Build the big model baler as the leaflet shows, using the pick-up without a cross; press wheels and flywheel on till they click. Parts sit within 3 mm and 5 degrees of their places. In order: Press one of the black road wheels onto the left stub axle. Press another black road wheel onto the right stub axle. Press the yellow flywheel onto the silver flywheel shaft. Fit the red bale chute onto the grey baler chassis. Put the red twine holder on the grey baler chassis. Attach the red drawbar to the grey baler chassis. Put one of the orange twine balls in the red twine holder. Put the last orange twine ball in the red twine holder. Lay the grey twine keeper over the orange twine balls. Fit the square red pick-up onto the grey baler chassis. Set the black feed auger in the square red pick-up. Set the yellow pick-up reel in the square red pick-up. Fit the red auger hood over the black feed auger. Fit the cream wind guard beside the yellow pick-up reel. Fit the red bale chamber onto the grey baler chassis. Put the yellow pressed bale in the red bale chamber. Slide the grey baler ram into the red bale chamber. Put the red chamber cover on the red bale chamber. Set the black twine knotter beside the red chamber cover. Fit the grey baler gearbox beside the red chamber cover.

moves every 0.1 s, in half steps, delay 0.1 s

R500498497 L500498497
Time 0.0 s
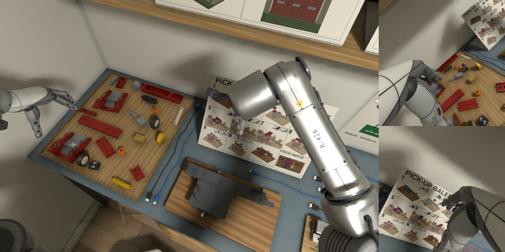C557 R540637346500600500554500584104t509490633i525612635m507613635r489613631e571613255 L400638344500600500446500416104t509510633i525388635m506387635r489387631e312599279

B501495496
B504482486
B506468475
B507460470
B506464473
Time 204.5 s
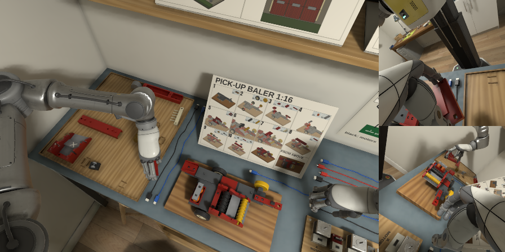C557 R597677289499600500409499541039t514523634i525579635m506579635r489579631e605635197 L468684329501600501488499599093t510502634i525393636m507393636r489453560e385612345

L599474444500526497500t499483502m500508500e617518536
L601474446499528499500t499483502e624514529
L601476446500528500500t499483501e631512522
L601478446500528497500t499483501e630514515
L601482446500528497500t499483501e631512505
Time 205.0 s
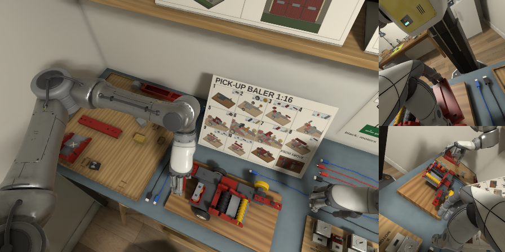C557 R598677289499600500409499541039t514523634i525579635m506579635r489579631e605635197 L494678316501600500513499599093t510502634i525393636m507393635r489453560e416616352

L598484446500528497500t499483501e633510495
L598486446501528499500t499483501e632510486
L587494451501526499500t499483501e619510478
L572500460500522497500t499483501e601512474
L545510472500514497500t499483501e565512481
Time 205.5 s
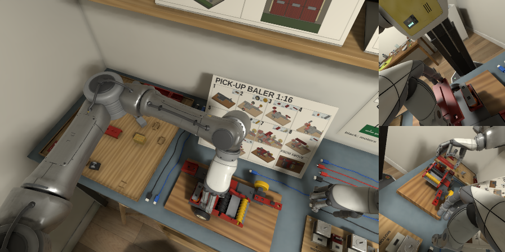C557 R598677289499600500409499541039t514523634i525579635m506579635r489579631e605635197 L518676303501600500537499593093t510502634i525393636m507393635r489453560e447618348

L524510485500506497500t499483501e534510489
L506510494t499483501
Lt499483501
Lt499483501
Lt499483501
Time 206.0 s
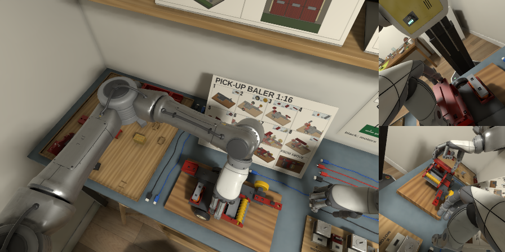C557 R598677289499600500409499541039t514523634i525579635m506579635r489579631e605635197 L522678301502600500539499592093t510502634i525393636m507393635r489453560e452619346

Lt499483501
L497498500t499483501
L496498501t499483501
L494498503t499483501
Lt499483501
Lt499483501
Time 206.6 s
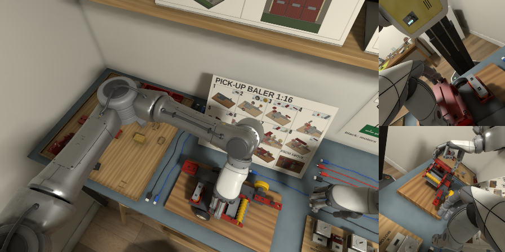C557 R598677289499600500409499541039t514523634i525579635m506579635r489579631e605635197 L522678301503600500539499592093t510502634i525393636m507393635r489453560e451619346

Lt499483501
Lt499483501
Lt499483501
L496500499500502503500t499483501
L499504499499502504500t499483501
L499506499499502504500t499483501
L499510499499502504500t499483501
L497512500t499483501m500508500
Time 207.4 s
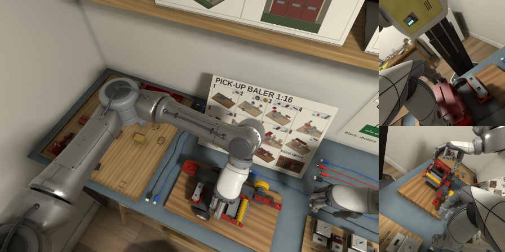C557 R598677289499600500409499541039t514523634i525579635m506579635r489579631e605635197 L522679301500600499540501591093t510502634i525393636m507393635r489453560e453620345

L497514500t499483501
L497516500t499483501
L496514499t499483501
L496510499t499483501
Lt499483501
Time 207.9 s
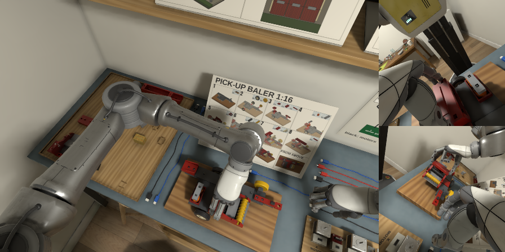C557 R598677289499600500409499541039t514523634i525579635m506579635r489579631e605635197 L522683301499600499541502591093t510502634i525393636m507393635r489453560e453623345

Lt498483501
Lt498483501
Lt498483501
Lt498483501
Lt499491501i500504501m500504500
Lt500501500i500501500m500501500
L497498500i500499500m500499500
hold
Lt500500501i500499500m500499500
Lt500501500i500499500m500499500
Lt499504500i500498500m500496500
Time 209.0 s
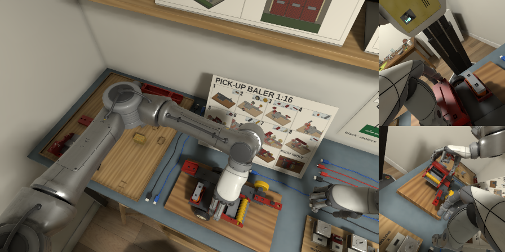C557 R598677289499600500409499541039t514523634i525579635m506579635r489579631e605635197 L522683301499600499541502591098t509505634i525391636m507391635r489453560e454623345

Lt499505499i500498500r500502505
Li500498499r500503507
Lr500503507
Lr500501506
L496488499
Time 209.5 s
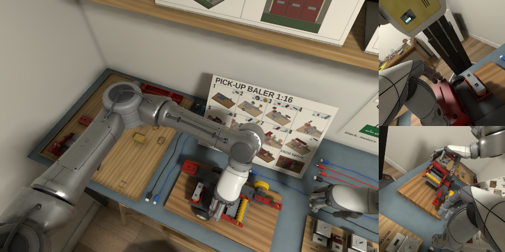C557 R598677289499600500409499541039t514523634i525579635m506579635r489579631e605635197 L522683301499600499541502591104t509510633i526388635m507388635r489457568e454623345

L496468499r500500503
L497464500
L497478500
L497494500
hold
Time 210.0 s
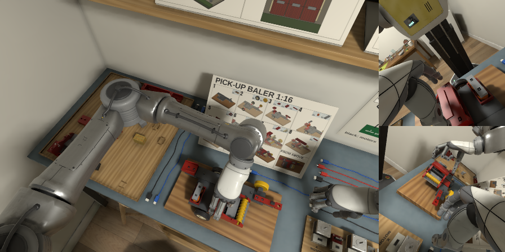C557 R598677289499600500409499541039t514523634i525579635m506579635r489579631e605635197 L522678301499600499541502591104t509510633i526388635m507388635r489457571e453620345

hold
Lm500501500
Li497500500m499516499
Li494500500m498543486
Li492500500m499558462
Lm501545450
Li497501500m502520462
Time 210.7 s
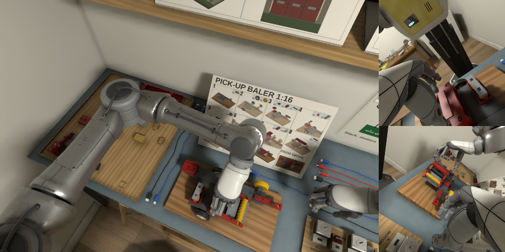C557 R598677289499600500409499541039t514523634i525579635m506579635r489579631e605635197 L522678301499600499541502591079t509510633i518387634m505443609r489457571e453620345

hold
Lm500501495
hold
L493494510500488500500m500500499
L484486530500470500500e460484514
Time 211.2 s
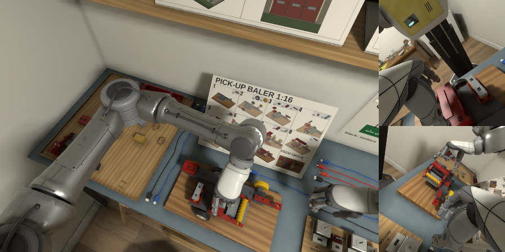C557 R598677289499600500409499541039t514523634i525579635m506579635r489579631e605635197 L522678301499600499540502592072t509510633i517390635m507453581r489457571e452620346

L474480554500450500500
L467480569501436499500
L464486575500426500500
L465492576499426499500
L465494576499426499500e400486509
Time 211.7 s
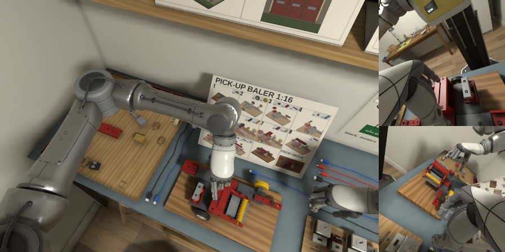C557 R597677289499600500409499541039t514523634i525579635m506579635r489579631e605635197 L515674316499600499489501599072t509510633i517390635m507453580r489457571e428616351

L465496576501426499500e401480502
L465496576501424499500e407476496
L465498576501424499500
L467496575501426499500
L465498573500426500500
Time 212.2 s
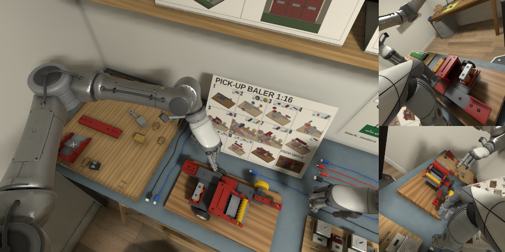C557 R598677289499600500409499541039t514523634i525579635m506579635r489579631e605635197 L507674337500600499429501571072t509510633i517390635m507453580r489457571e404609350

L467500575500426500500
L467500575503426500500
L467498575503426500500e453478484
L467496575503426500500
L467502575503426500500
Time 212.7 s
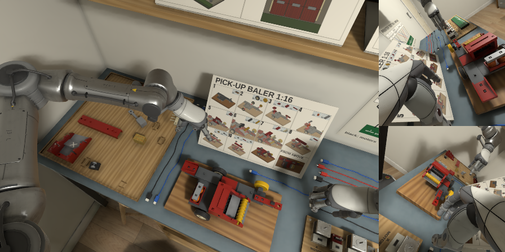C557 R597677289499600500409499541039t514523634i525579635m506579635r489579631e605635197 L499674357500600499401500511072t509510633i517390635m507453580r489457571e389604346

L468510573503424500500
L468520573503424500500
L468532576503426500500
L468544576503426500500
L468556576503424500500
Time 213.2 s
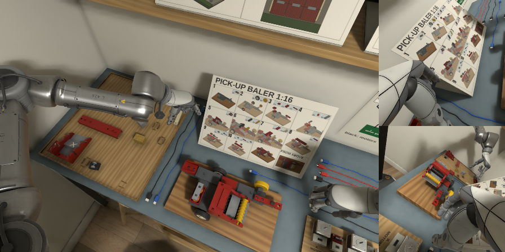C557 R597677289499600500409499541039t514523634i525579635m506579635r489579631e605635197 L491678377500600499415500447072t509510633i517390635m507453580r489457571e384610345

L470562575503424500500
L470562575501424501500e535554513
L470560569503430503500e541548513
L474556559503440503500e542548512
L483542539503456503500e537538509
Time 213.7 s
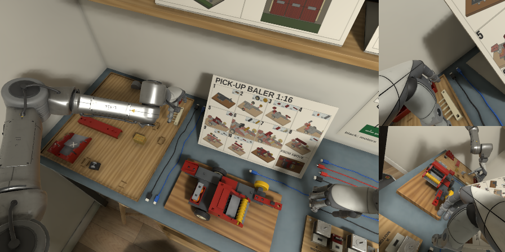C557 R598677289499600500409499541039t514523634i525579635m506579635r489579631e605635197 L483694396501600499464499407072t509510633i517390635m507453580r489457571e390623347

L493520518e525524506
Le516506504
L500500497503500500500
hold
hold
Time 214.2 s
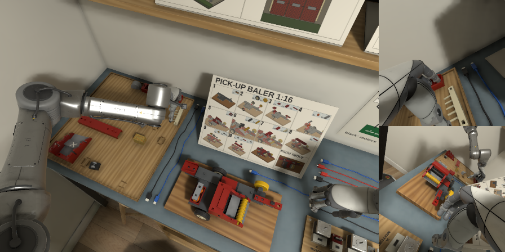C557 R597677289499600500409499541039t514523634i525579635m506579635r489579631e605635197 L482698400500600500478500403072t509510633i517390635m507453580r489457571e392625348

L499498499
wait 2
L501496496
hold
L500498497
hold
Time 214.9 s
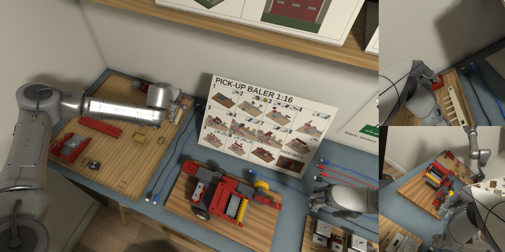C557 R597677289499600500409499541039t514523634i525579635m506579635r489579631e605635197 L482698400500600500478500403072t509510633i517390635m507453580r489457571e393625348

hold
L504514496
L511532494
L513546493
L511546494t501496501i500501501
L506534497t501493501i499505501
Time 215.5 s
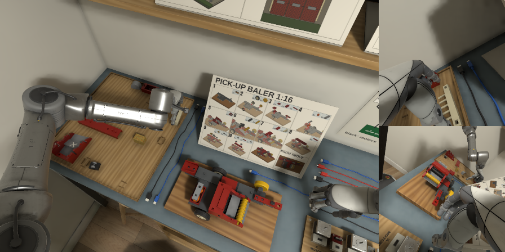C557 R598677289499600500409499541039t514523634i525579635m506579635r489579631e605635197 L484705399500600500478500403072t509510633i517390635m507453580r489457571e396630348

L501518496500500500500
L499504499t501496500i500505500
L499502499t500498501i501504501
L499502499t500492502i501509502m500500497r500500498
Lt500485503i500514503r500500497
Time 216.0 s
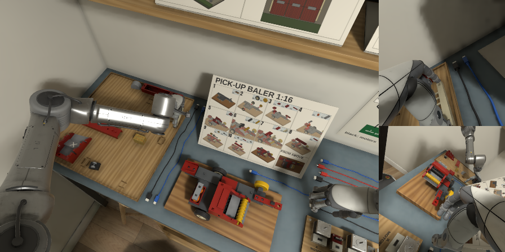C557 R597677289499600500409499541039t514523634i525579635m506579635r489579631e605635197 L485709399500600500478500403066t509505634i517394636m507453580r489457571e396632348

L499498499t500484502i500514502m500500496r500500497
L499496499t500485502m500500497r500500497
L499496499t500485502m500500497r500500497
L499494499t500486501m500500497r500500497
Lt500486501m500500497r500500497
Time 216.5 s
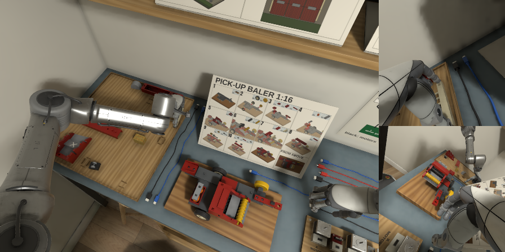C557 R597677289499600500409499541039t514523634i525579635m506579635r489579631e605635197 L485709399500600500478500403064t510504634i517395636m507453575r489457566e396632348

Lt500486501m500500497r500499497
L500496497t500486502m500500497r500499497
Lt500486502m500500497
Lt500486502m500499497r500499498
Lt500485502
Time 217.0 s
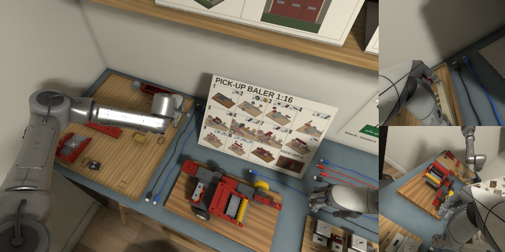C557 R597677289499600500409499541039t514523634i525579635m506579635r489579631e605635197 L485708399500600500478500403064t510504634i517395636m507453570r489456562e396632348

L500490492500504500500t500485502r500499499
L500474480500514500500t500485502r499498499
L502460459500530500500t500486502
L505454436500548500500t500486502e462460493
L506456418500562500500t500486502e456454490
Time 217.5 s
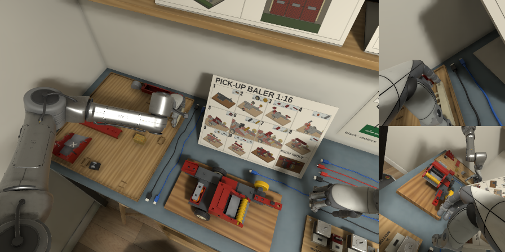C557 R597677289499600500409499541039t514523634i525579635m506579635r489579631e605635197 L485703393500600500463500407064t510504634i517395636m507452568r489453560e390627347

L508460405500570500500t500485502e458456488
Re499506510 L509466401499574501500t500485502e466458488
Re499500507 L512464401497576500500t500485502e475454491
L515462404497576500500t500486502e489448494
L521464404497576500500t500486502
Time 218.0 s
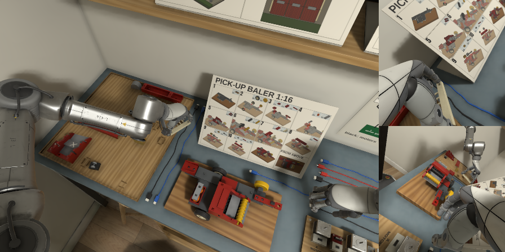C557 R597677289499600500409499541039t514523634i525579635m506579635r489579631e605635197 L488693370499600501415500447064t510504634i517395636m507452568r488453560e382615344

L528464408497576500500t500486502
L535464410497576500500t500485502
L537462413497578500500t500485502
L540464413499578501500t501485502
L540464413499576501500t501486502
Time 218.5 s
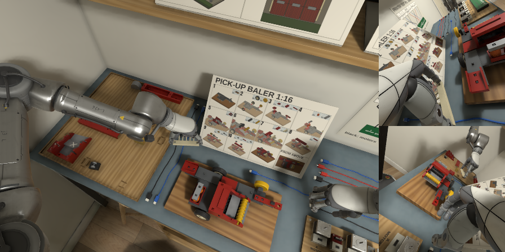C557 R597677289499600500409499541039t514523634i525579635m506579635r489579631e605635197 L495684347500600501401500512064t510504634i517395636m507452568r488453560e390602346

L542466411499576501500t501486502
L542466411496576501500t501486502
L543468413496578501500t501485502
L549470416499578501500t501485502
L553474420499576501500t501486502e614520514
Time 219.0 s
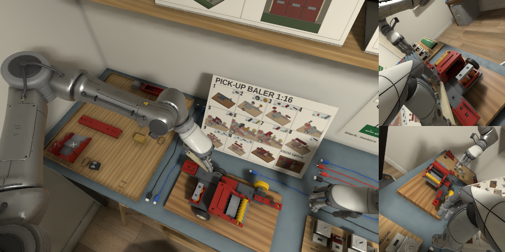C557 R597677289499600500409499541039t514523634i525579635m506579635r489579631e605635197 L506676326501600501430500572064t510504634i517395636m507452568r488453560e409602350

L559480423499576501500t501486502e630522507
L566488424499576501500t501486502e643524497
L570500426499576501500t501485502e647532487
L571512427499576501500t501485502e652538474
L564524434500570500500t501486502e645538464
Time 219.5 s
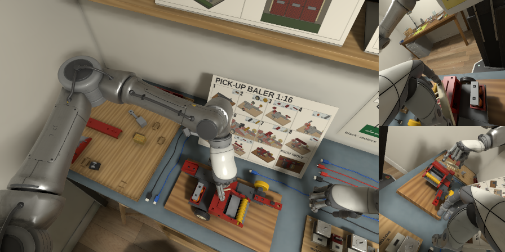C557 R598677289499600500409499541039t514523634i525579635m506579635r489579631e605635197 L523674307501600500491500600064t510504634i517395636m507452568r488453560e444608348

L554534441500560500500t501486502
L539536456500546500500t501486502
L521532473500528500500t501485502
L509522489501512499500t501485502
Lt501486502
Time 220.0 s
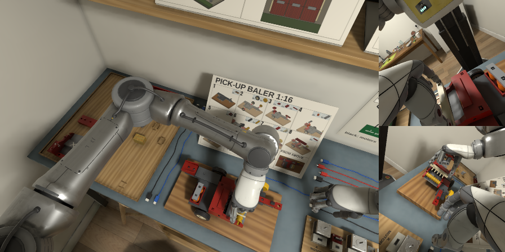C557 R598677289499600500409499541039t514523634i525579635m506579635r489579631e605635197 L534682295500600499533500594064t510504634i517395636m507452568r488453560e464616341

L497500500t501486502
Lt501486502
Lt501485502
Lt501485502
Lt501486502
